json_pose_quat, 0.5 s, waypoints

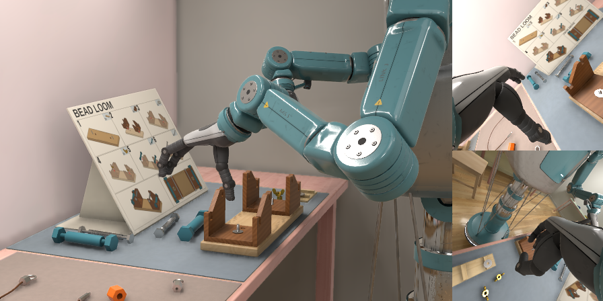R 385 -244 141, 0 1 -100, -57 82 0, 17, tips 17 25 106, 17 69 108, 6 43 74. L 431 240 153, 21 -4 -98, -96 17 -21, 96, tips 15 24 116, 21 -117 118, 4 -118 119. Base. Camera -91 1437 471, 36 -92 -19, -93 -36 0
{"right": {"position": [0.385, -0.244, 0.141], "rotation": [0.001, -0.301, 0.954, 0.002], "gripper": 0.017, "thumb": [0.017, 0.025, 0.106], "index": [0.017, 0.069, 0.108], "middle": [0.006, 0.043, 0.074]}, "left": {"position": [0.431, 0.240, 0.153], "rotation": [0.068, -0.640, 0.761, -0.081], "gripper": 0.096, "thumb": [0.015, 0.024, 0.116], "index": [0.021, -0.117, 0.118], "middle": [0.004, -0.118, 0.119]}, "base": [0.000, 0.000, 0.000]}

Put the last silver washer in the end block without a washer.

{"right": {"position": [0.380, -0.282, 0.114], "rotation": [0.003, -0.421, 0.907, -0.002], "thumb": [0.017, 0.024, 0.106], "middle": [0.006, 0.043, 0.073]}, "left": {"index": [0.021, -0.117, 0.117], "middle": [0.004, -0.117, 0.119]}}
